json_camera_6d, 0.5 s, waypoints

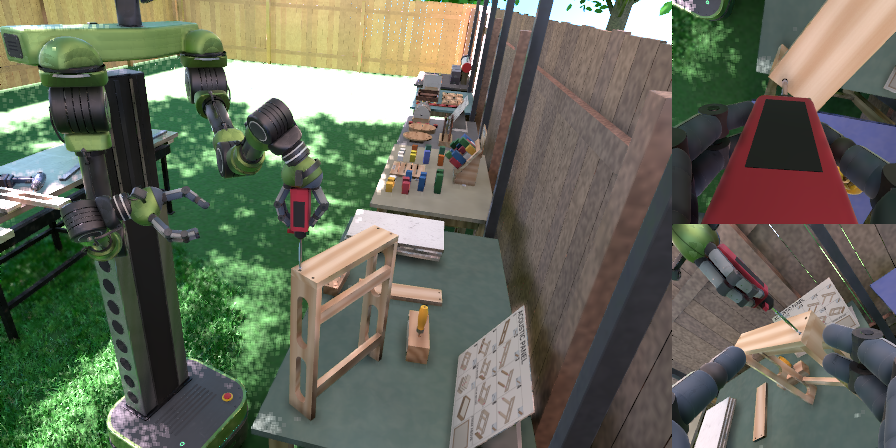R -312 -12 1008, 96 25 7, -20 88 -43, 54, tips 0 -36 145, 12 35 146, -12 35 146. L -81 -9 1036, -6 89 45, 99 11 -9, 35, tips 0 25 143, 12 -26 146, -12 -26 145. Base. Camera 1867, 6 -89 -46
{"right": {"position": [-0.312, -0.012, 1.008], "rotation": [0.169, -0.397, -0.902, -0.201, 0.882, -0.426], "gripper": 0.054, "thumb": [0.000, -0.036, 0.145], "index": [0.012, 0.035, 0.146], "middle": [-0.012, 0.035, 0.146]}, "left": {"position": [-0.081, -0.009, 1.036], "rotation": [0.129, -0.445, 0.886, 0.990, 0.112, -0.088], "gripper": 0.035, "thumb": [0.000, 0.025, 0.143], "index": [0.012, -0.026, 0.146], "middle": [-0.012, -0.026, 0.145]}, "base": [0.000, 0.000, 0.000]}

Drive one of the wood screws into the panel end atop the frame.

{"right": {"position": [-0.311, -0.011, 1.007], "rotation": [0.170, -0.396, -0.902, -0.202, 0.882, -0.425], "gripper": 0.055, "thumb": [0.000, -0.036, 0.145], "index": [0.012, 0.036, 0.146], "middle": [-0.012, 0.036, 0.146]}, "left": {"position": [-0.083, 0.009, 1.045], "rotation": [0.145, -0.449, 0.882, 0.987, 0.130, -0.096], "gripper": 0.020, "thumb": [0.000, -0.015, 0.121], "index": [0.012, 0.008, 0.132], "middle": [-0.012, 0.008, 0.132]}, "base": [0.000, 0.000, 0.000]}
